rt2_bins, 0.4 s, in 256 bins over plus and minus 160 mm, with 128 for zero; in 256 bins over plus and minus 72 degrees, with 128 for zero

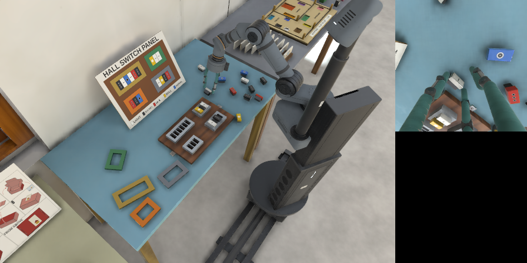R 478 387 974, -9 18 -98, 43 -88 -19, 61. Base. Camera -592 906 2219, 53 -22 -82, -36 -93 1

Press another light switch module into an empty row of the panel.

0 128 128 124 128 128 128 177 128 128 128
